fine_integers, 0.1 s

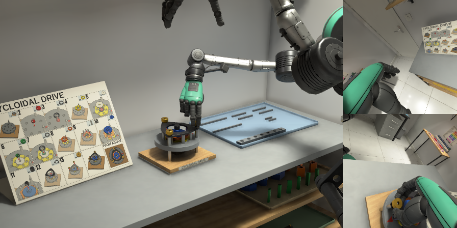R 494 -325 933, 0 -1 -100, 16 99 -1, 18, tips 14 31 124, 24 64 125, 7 62 125, -10 40 63, -21 39 57. L 541 187 1365, 0 0 -100, -100 0 0, 96, tips 15 12 123, 21 -106 124, 4 -106 125, -13 -107 122, -28 -104 102. Base. Camera 624 1385 1572, -3 -94 -34, -100 3 0
49379,-32531,93285,2533,31258,-143,1755,1384,3078,12384,2371,6426,12474,663,6240,12479,-999,3985,6321,-2098,3883,5722,54099,18733,136523,-22200,22203,78,9600,1511,1202,12308,2107,-10567,12423,399,-10621,12530,-1252,-10690,12154,-2812,-10440,10220,0,0,0

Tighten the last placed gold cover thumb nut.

49218,-32440,93439,9866,29702,-37,255,1707,4637,11889,2249,5680,12290,634,5519,12159,-1002,3991,6119,-1999,3984,5450,54019,18783,136555,-22194,22191,68,9600,1511,1202,12308,2107,-10567,12423,399,-10621,12530,-1252,-10690,12154,-2812,-10440,10220,-19,0,-5
